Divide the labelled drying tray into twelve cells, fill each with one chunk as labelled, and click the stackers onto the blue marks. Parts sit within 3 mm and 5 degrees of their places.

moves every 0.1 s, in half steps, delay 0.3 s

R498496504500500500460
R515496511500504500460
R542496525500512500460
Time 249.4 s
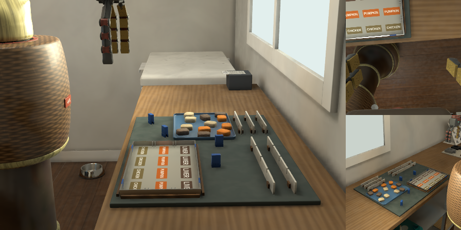C516 R468537489501600500495500400132e413397542

R570498539500520500500
R590498548500528500500
R599498554498532499500
R599498554499534497500
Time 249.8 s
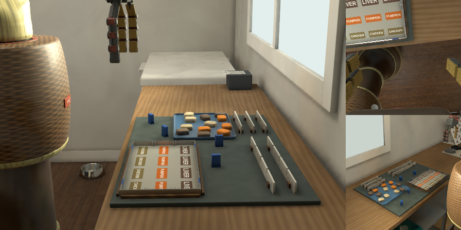C516 R474537492500600500489500401132e415397543

R597496553501534498500
R598494551501534498460
R599496554501534498460
R599498554499534497460
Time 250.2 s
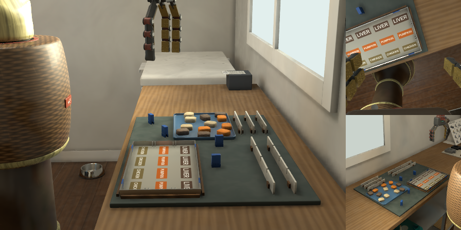C516 R496537503500600499466499406123e426401546

R599498554499536497460
R599498554501536498460
R601496553502534496460
R600496552502534496460
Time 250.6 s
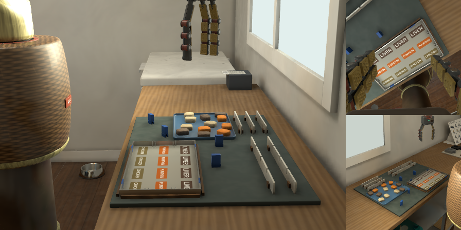C516 R517537513499600499443499418087e439407549

R597502553499534497460
R593510551499534497465
R579538543501534498500
R554572530501536498500
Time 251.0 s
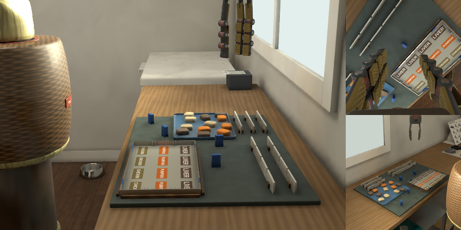C516 R539537524499600500423499436050e451415552

R531600518501536498500
R518608510499534497500
R508610506499534497500
R505612504499534497500
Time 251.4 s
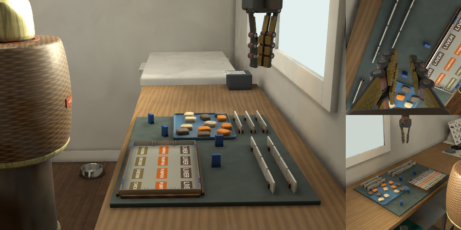C516 R555548533499600500409499458020e464428555

R501612503499534497500
R499614502499534497500
R497600501502528496500
R496580500502520496500
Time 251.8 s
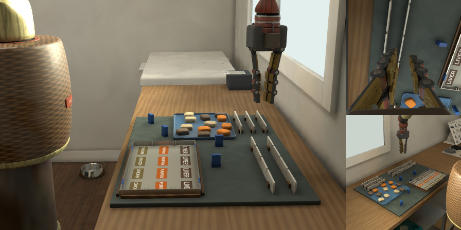C516 R558572534499600500402499482020e473443555

R494548498499510497500
hold
hold
R497496501
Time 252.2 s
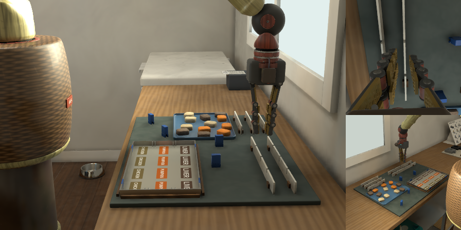C516 R559592535499600500400499500020e478457554

hold
R497512492
R496528483
R494550478
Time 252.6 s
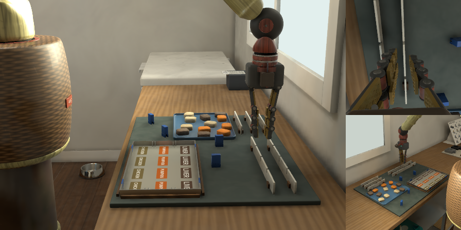C516 R559593534500600500400500501020e478459554

R495564481
R494560489
R495540496501500498480
R497518501
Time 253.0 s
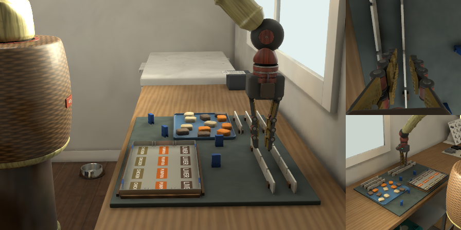C516 R558601531500600500400500501020e479465552

R497506503
hold
R497496501
hold
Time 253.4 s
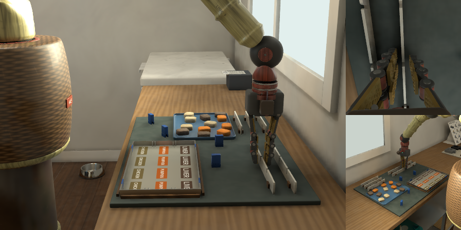C516 R558610530500600500400500501019e480472550

hold
hold
hold
R497472501
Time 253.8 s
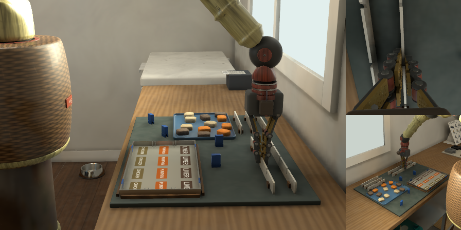C516 R558610530500600500400500501004e480473550

R493446501
R470432500
R434440502
R407462503
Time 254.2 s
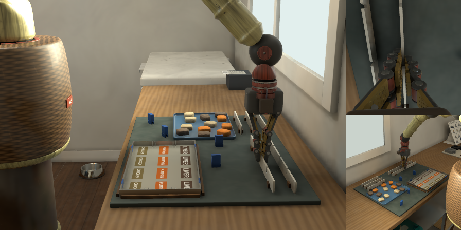C516 R558607530501600500400501501003e480471550

R392482503
R385498503
R387498503
R387498503
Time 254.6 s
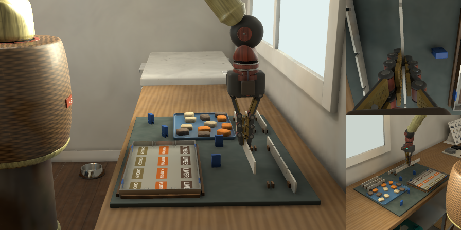C516 R543597530501600500400501501003e474454550

R385496503
R384496502
R385496504500500500500
R385496504
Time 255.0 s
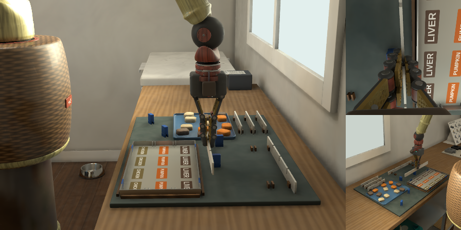C516 R519598531501600500400501501003e465442549

R389500504
R411508503
R438516502
R469512502
